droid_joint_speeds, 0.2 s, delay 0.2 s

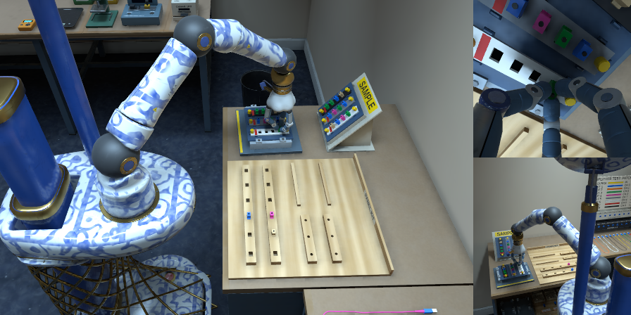R joints -45 46 -11 82 9 53 25, 496 334 71, 2 0 -100, 99 11 2, 7, tips 0 -9 145, 11 6 147, -12 6 147. Torso joints 535. Base. Camera 349 -694 962, 0 70 -71, 100 -1 -1

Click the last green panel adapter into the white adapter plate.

[0.01, 0.05, 0.01, 0.00, 0.01, -0.04, 0.00, 1.00, 0.000, 0.000, 0.000, 0.000, 0.000, 0.000, 0.000, 0.000, 0.000, -0.001, 0.000, 0.000, 0.00]
